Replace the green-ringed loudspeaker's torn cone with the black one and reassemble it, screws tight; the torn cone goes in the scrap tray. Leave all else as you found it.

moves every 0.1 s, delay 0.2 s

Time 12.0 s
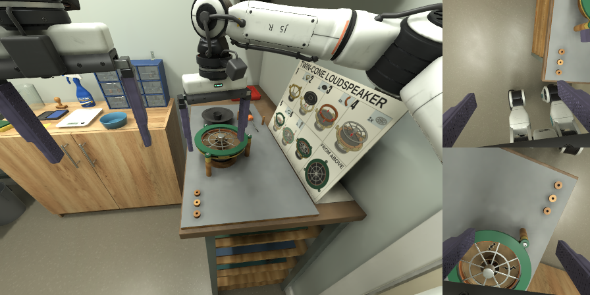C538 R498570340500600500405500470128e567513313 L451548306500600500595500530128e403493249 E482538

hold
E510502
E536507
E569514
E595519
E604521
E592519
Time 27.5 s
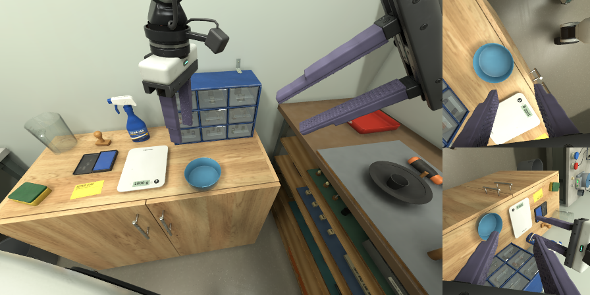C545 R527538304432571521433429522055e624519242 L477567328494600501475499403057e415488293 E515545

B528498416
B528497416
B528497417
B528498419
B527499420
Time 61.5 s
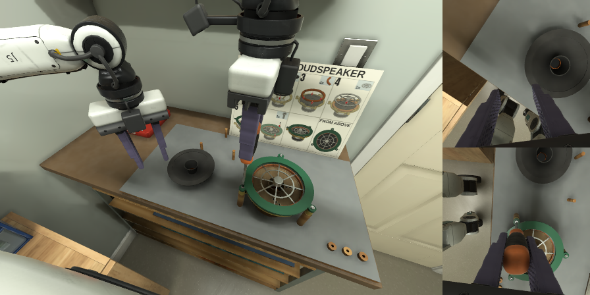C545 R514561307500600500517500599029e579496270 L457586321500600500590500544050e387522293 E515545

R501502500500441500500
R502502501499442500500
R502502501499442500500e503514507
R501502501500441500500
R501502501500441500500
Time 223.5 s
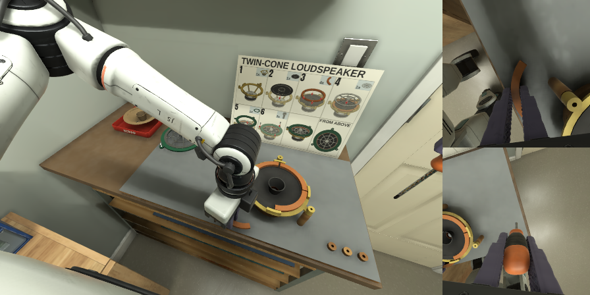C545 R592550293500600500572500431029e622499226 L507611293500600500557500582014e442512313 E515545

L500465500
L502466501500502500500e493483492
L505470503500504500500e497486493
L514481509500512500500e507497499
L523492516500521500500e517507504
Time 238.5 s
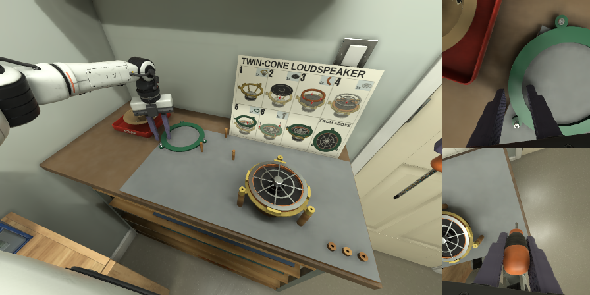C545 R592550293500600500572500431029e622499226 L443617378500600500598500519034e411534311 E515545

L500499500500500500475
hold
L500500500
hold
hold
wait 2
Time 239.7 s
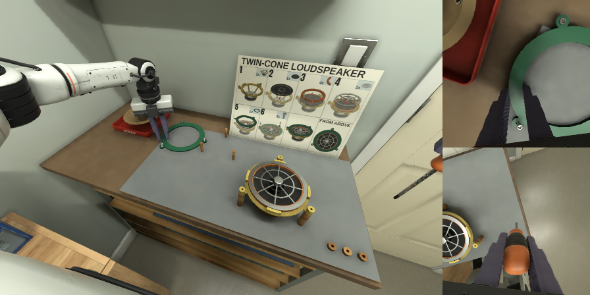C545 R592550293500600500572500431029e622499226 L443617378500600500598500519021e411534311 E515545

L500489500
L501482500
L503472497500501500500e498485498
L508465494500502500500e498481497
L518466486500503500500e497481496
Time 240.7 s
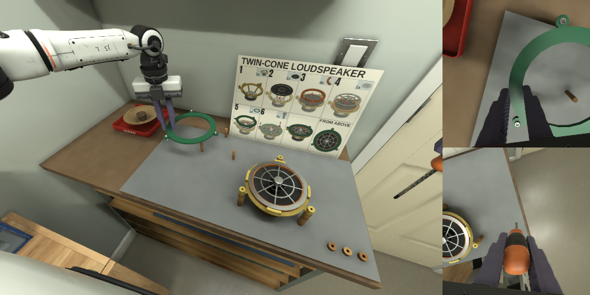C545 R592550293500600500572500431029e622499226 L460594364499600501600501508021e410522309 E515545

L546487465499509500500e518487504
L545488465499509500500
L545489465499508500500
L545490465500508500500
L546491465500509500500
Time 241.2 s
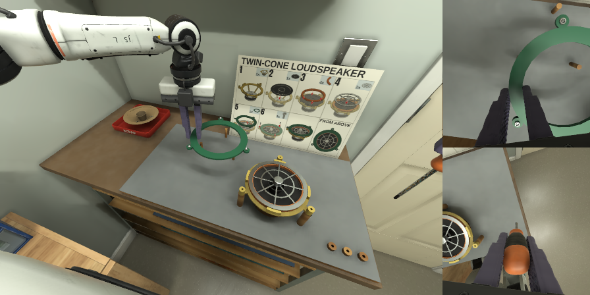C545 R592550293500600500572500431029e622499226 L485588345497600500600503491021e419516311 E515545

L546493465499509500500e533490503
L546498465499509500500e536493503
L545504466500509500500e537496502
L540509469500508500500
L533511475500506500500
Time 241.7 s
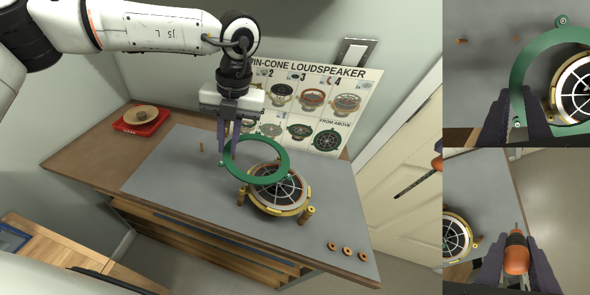C545 R592550293500600500572500431029e622499226 L510586326496600501596504474021e439512313 E515545

L520512485500504499500
L509511494
L502508498
L500504499
L500501500
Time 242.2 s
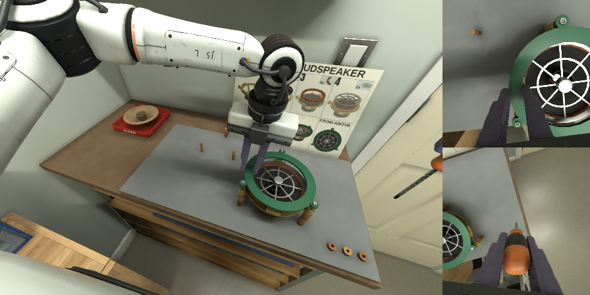C545 R592550293500600500572500431029e622499226 L520592318496600502595504468021e448514313 E515545

hold
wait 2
L500501499
hold
L500501500
L500501500
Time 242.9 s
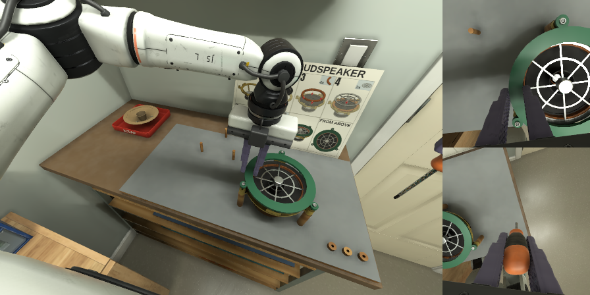C545 R592550293500600500572500431029e622499226 L520592318496600502595504468021e448514313 E515545

L500502500
L500502500
hold
hold
hold
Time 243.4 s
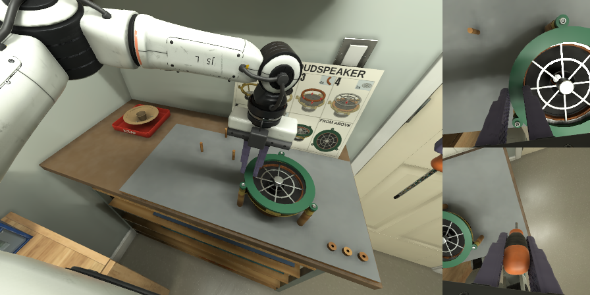C545 R592550293500600500572500431029e622499226 L520593318496600502595504468021e448514313 E515545

L500500499500501500500
hold
hold
L501501500
hold
L500502500
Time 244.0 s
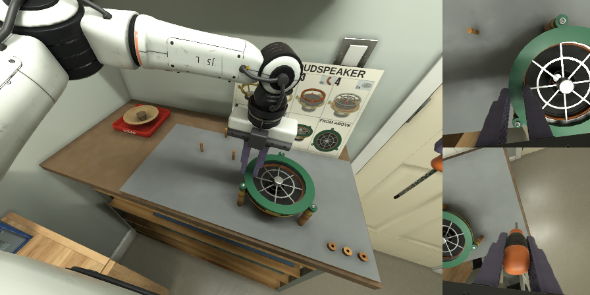C545 R592550293500600500572500431029e622499226 L520594318496600502594505467021e448515313 E515545

hold
hold
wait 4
L500500501
L500500501499500499500
L500501500
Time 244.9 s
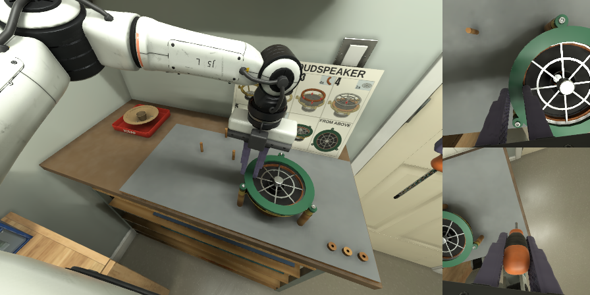C545 R592550293500600500572500431029e622499226 L520594318496600502594504467021e448515313 E515545

L500502500499500499500
hold
L500500500
hold
hold
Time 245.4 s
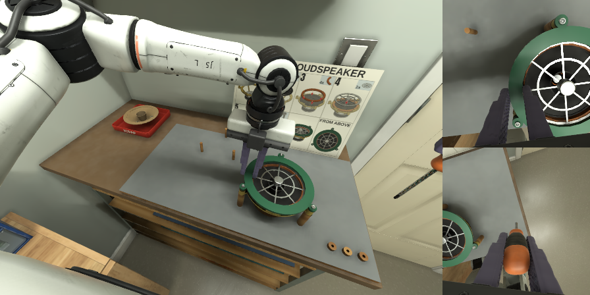C545 R592550293500600500572500431029e622499226 L520595318497600500594503467021e447516314 E515545

L500500500500500499500
L500501500
L499502500500500498500
L499502500500500498500
L500502499500500498500
L500501499
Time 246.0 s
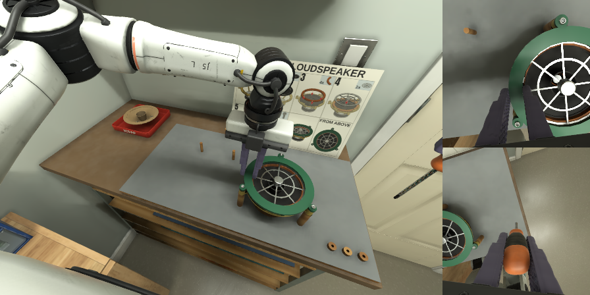C545 R592550293500600500572500431029e622499226 L519596318499600501594501467021e446516314 E515545

hold
hold
L500500500500500500513
hold
hold
hold
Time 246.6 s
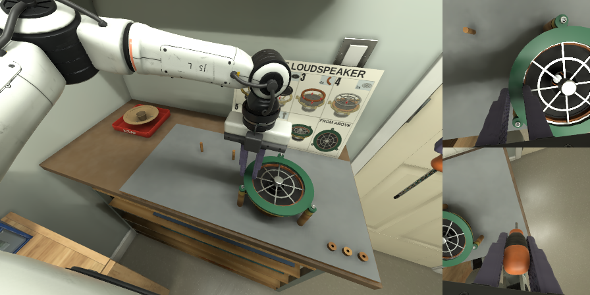C545 R592550293500600500572500431029e622499226 L519596318500600501594500467022e445517314 E515545

hold
hold
L499495500
R499500500500499500500 L496490500500498500500
R494500501500493500500 L485487501500494500503
R487500503500483500500 L471486501500490500505
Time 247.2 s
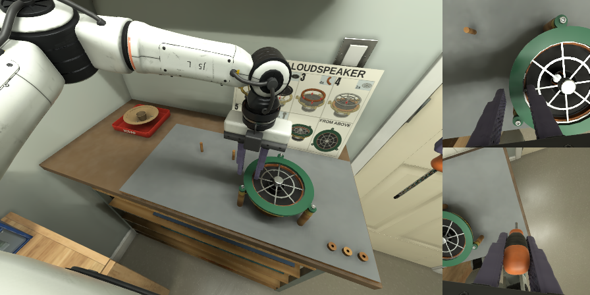C545 R592550293500600500572500431029e622499226 L519594318500600501595500468034e444516314 E515545

R475500505500469500500 L456489502499485500500e457490494
R464500506500456500500 L446493503499481500508e448492490
R459501506500450500500e488494522 L442495503500479500500e445497487
R458501507500448501500e486495523 L442496502500479501504e445500483
R458501507500447501500e485498525 L442496502499479501500e447502480
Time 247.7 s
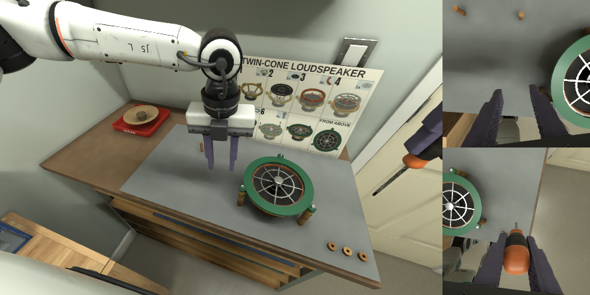C545 R578551296501600500599499488029e618497234 L495589319501600501600499497042e420512310 E515545

R459501507500446500500e484500527 L442495503499479501503e449506475
R458501507500446500500e483500528 L443495503499479501500e452508473
R458501507500447501500e481502528 L447496502499481501500
R459501507500447501500e480503527 L460497502500486501500
R460501507500446501500e477504527 L475498501500491501500
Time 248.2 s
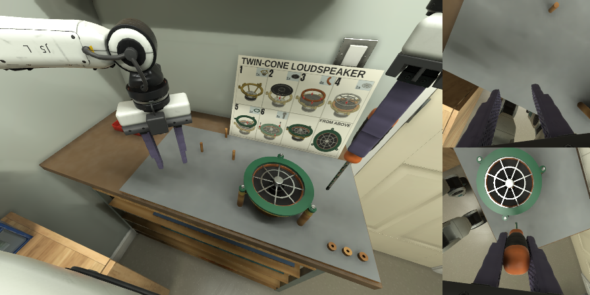C545 R554551300500600500562500579029e608497249 L464586320501600500593499536049e392516296 E515545

R460501507500446500500e475504527 L488499501500496501500
R459502506500447500500e474506527
R459502507500447500500e472507526
R460501507500447501500e470508524
R461501507500448501500e470508521
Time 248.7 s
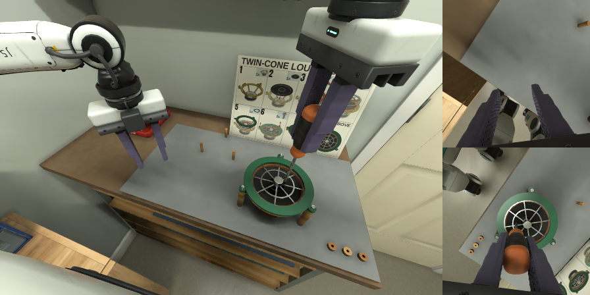C545 R532552303501600500465500594029e594500265 L457586321500600500590500543049e387518292 E515545

R464501506500452500500
R473501505501463500500
R482500503501476501500
R492500502500489501500
R498500500500497500500
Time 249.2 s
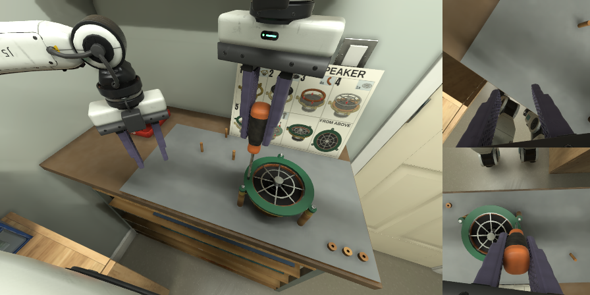C545 R515553307500600500410500543029e580503273 L457586321500600500590500543049e387518292 E515545

hold
hold
R501506500500510500500
R501513501500519500500
R500515501500520500500
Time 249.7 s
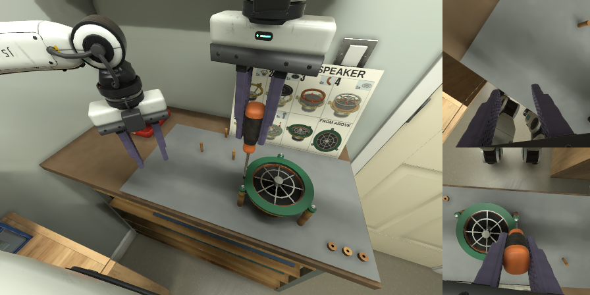C545 R514554307500600500411500545029e580504274 L457586321500600500590500543049e387518292 E515545

R500514500500517500500
R500510500500510500500
R500507500
R500505500
R500503500
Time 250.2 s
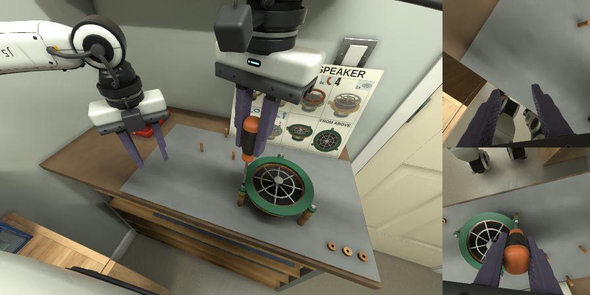C545 R514560307500600500425500566029e581505274 L457586321500600500590500543049e387518292 E515545

R501502500500500500500
hold
hold
R500503501500523500500e499493497
R500503501500547500500
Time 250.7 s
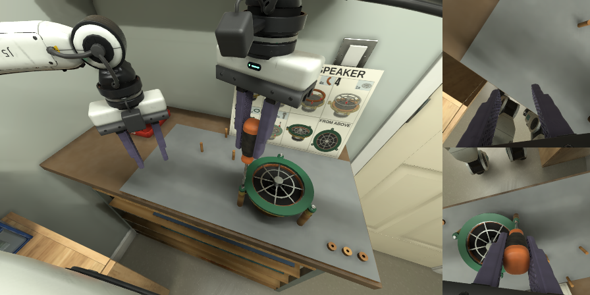C545 R514561307499600500425500566029e581506274 L457586321500600500590500543049e387518292 E515545

R500503501500556499500
R500503501500556499500
R500502501500556500500e497485492 L500500500
R500502501500556500500
R500502500500556499500
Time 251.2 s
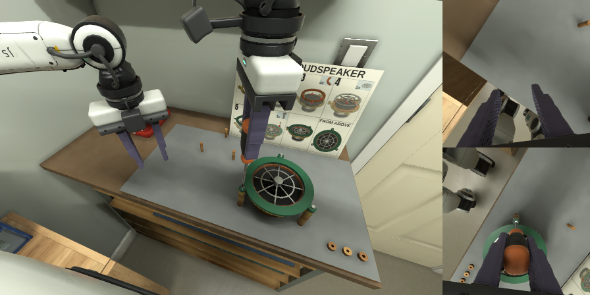C545 R514561307500600500513500599029e580499271 L457586321500600500590500543049e387518292 E515545

R500502500500557499500
R501502500500557500500
R501502500500556500500e493484490
R500502501500556499500
R500502500500556499500
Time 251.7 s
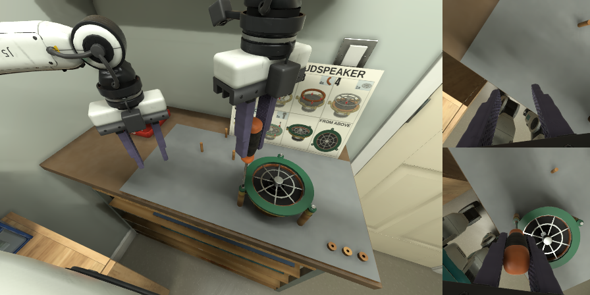C545 R514561307499600500593501537029e578491266 L457586321500600500590500543049e387518292 E515545

R501502500500556499500
R501502500500556499500
R501502500500556499500e487483487
R501502500500556499500
R501502500500557499500
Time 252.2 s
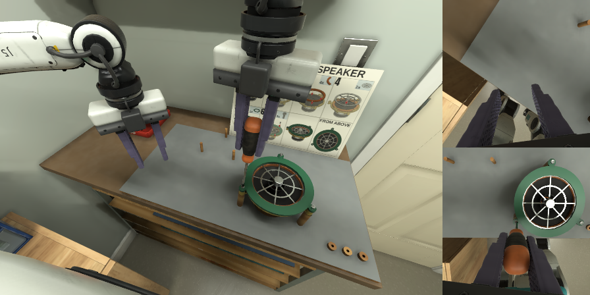C545 R515561307499600499577500437029e572483260 L457586321500600500590500543049e387518292 E515545

R500502499500553499500
R500502500500533499500
R500502500
hold
hold
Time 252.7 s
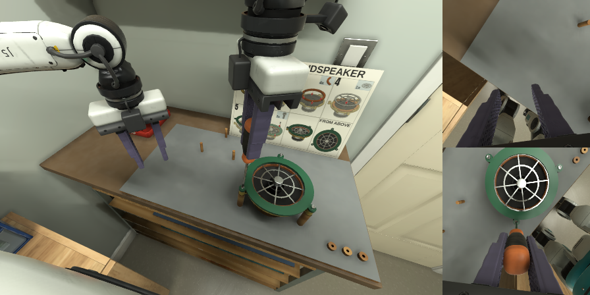C545 R515561307500600500516500401029e567478256 L457586321500600500590500543049e387518292 E515545

R500498500500476500500
R500495500501451500500
R500495500500443500500e513512510
R500498500500443500500e511513511
R499499500500443500500
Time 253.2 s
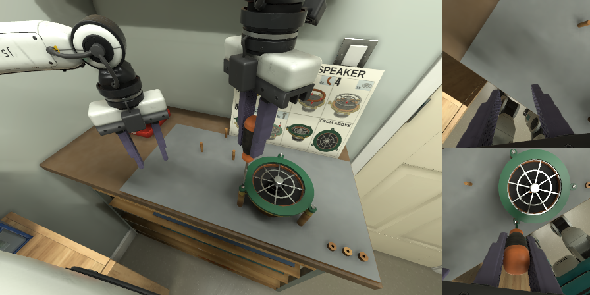C545 R515560307500600500568500426029e571481259 L457586321500600500590500543049e387518292 E515545

R499500500500443500500
R500500500500443500500
R500500500500443500500
R500500500500443500500e507514509
R500501500500442500500
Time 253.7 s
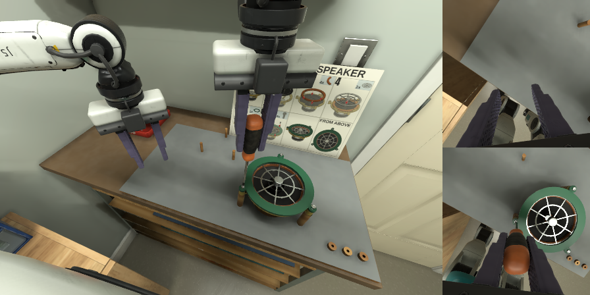C545 R514559307500600500597500526029e577490266 L457586321500600500590500543049e387518292 E515545

R499501499500442500500
R499500499499443500500e504514509
R500500499499443500500
R500500500500443500500
R500501500500443500500
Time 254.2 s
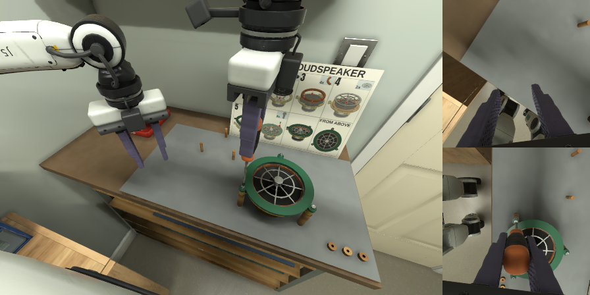C545 R514560307500600500522500598029e580498270 L457586321500600500590500543049e387518292 E515545

R500500499500443500500e502511506
R501500499500442500500
R501500500500442500500
R501500500500443500500
R500500500500443500500e499510505
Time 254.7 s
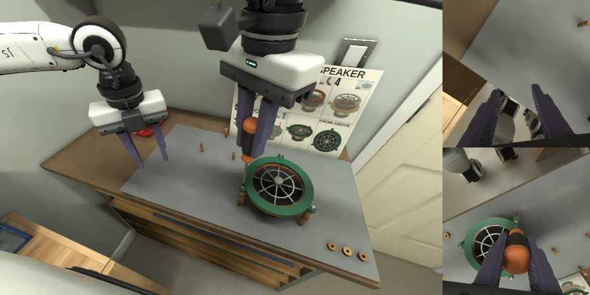C545 R515560307500600500423500564029e581506274 L457586321500600500590500543049e387518292 E515545

R500501500500442499500
R500501500500446499500e499500500
R500503500500467500500
R500504500500489500500
R500504500
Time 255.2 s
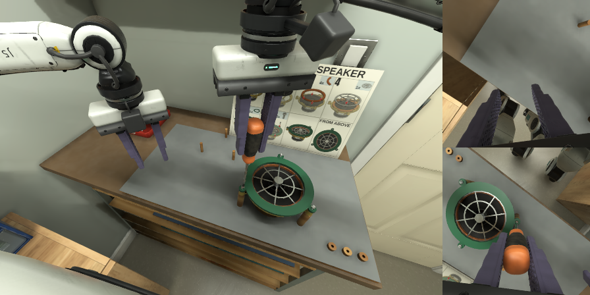C545 R515561307500600500403500476029e581509276 L457586321500600500590500543049e387518292 E515545

hold
hold
R500502500500524500500e501493496
R500502500500549500500
R500502500500558499500
R500502500500558499500
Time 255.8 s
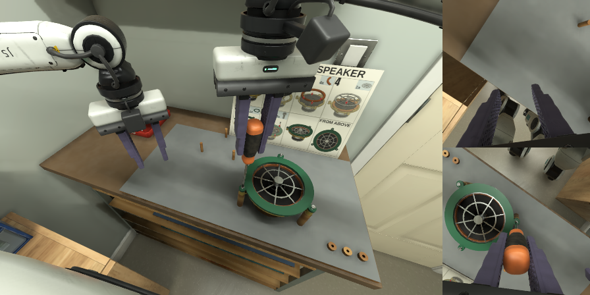C545 R515561307500600500400500509029e581506274 L457586321500600500590500543049e387518292 E515545

R500502501500558500500e499486493
R500502501500559500500
R500502501500559500500
R500502500501559499500e497485492
R500502500501559499500
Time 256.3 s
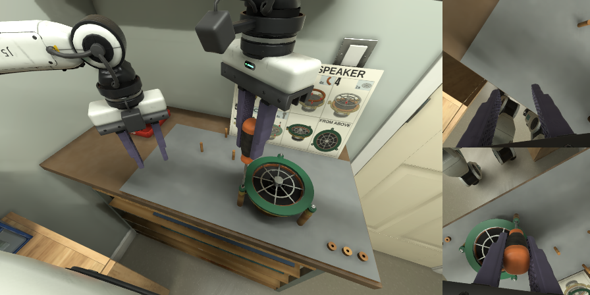C545 R514561307499600500462500593029e580500271 L457586321500600500590500543049e387518292 E515545

R501502501500558499500e495484491
R501502501500558500500
R501502501500559499500
R500502501500558499500e491484489
R501502500500558499500
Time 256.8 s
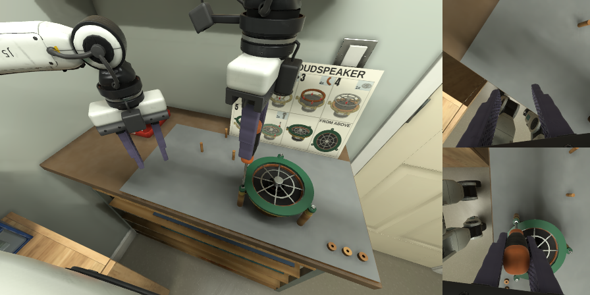C545 R514561307500600500565501576029e578492267 L457586321500600500590500543049e387518292 E515545

R501502500501559499500
R501502500500559499500
R501502500500558499500e486483488
R501502500500558499500
R501502500500558499500
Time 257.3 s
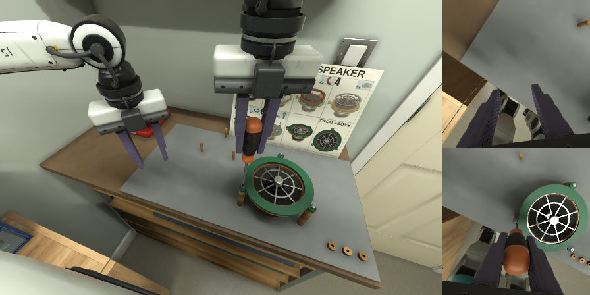C545 R515561307500600500597500477029e572483260 L457586321500600500590500543049e387518292 E515545

R501502500500558499500
R500502500500558499500e480485485
R500502500500554499500
R500499500500534499500
R501496500500508499500
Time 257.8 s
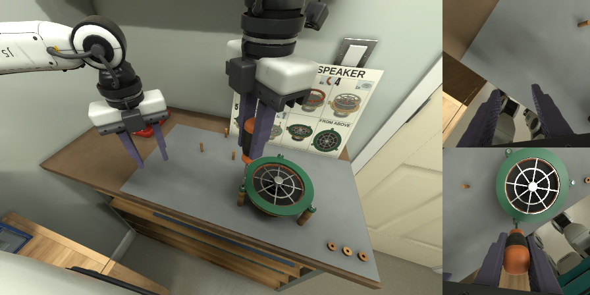C545 R515561307500600500527500404029e564475253 L457586321500600500590500543049e387518292 E515545

R501495500500478500500
R500496500500454500500
R500498501500444500500
R499500501500443500500e515513512
R499500500500443501500
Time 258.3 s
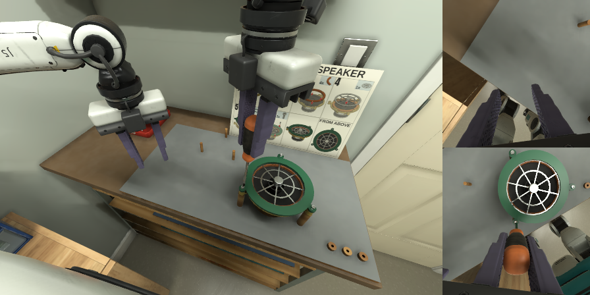C545 R515560307501600500568499427029e568478256 L457586321500600500590500543049e387518292 E515545

R499500499500443501500
R500500500500443500500e512514511
R500501500500443500500
R499500500500443500500
R500500500500443500500
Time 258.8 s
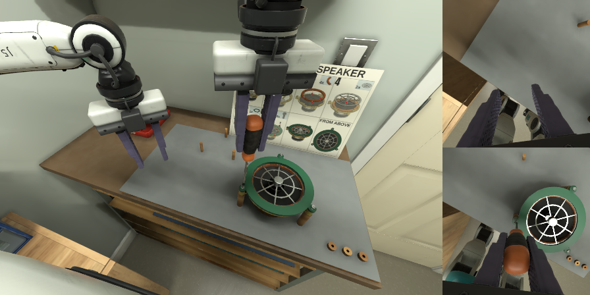C545 R515560307500600500597500526029e575486263 L457586321500600500590500543049e387518292 E515545

R500500500500443500500e507514509
R500501499500443500500
R499501499500443500500
R500500499499442500500e504514509
R500500500499442500500
